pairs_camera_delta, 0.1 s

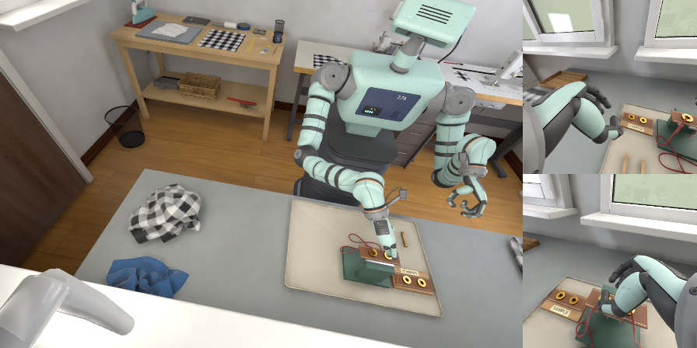R 389 219 685, 56 64 53, -23 73 -64, 9, tips 15 24 91, 14 55 91, 5 37 62. L 587 113 710, -61 73 32, -54 -67 51, 9, tips 15 -24 90, 15 -55 91, 5 -36 62. Base. Camera 1558, 9 -64 -76

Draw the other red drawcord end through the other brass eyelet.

R: position x=-26 y=-31 z=-1 rotation rx=-0.4 ry=+3.4 rz=+4.0 grip=+1 thumb thumb_x=+0 thumb_y=+0 thumb_z=+0 index index_x=+0 index_y=-1 index_z=+0 middle middle_x=-1 middle_y=+0 middle_z=+0 | L: position x=+0 y=+0 z=+0 grip=+1 thumb thumb_x=+0 thumb_y=+0 thumb_z=+0 index index_x=+0 index_y=+0 index_z=+0 middle middle_x=+0 middle_y=+0 middle_z=+0 | base forward=+0 left=+0 turn_left=+0.0
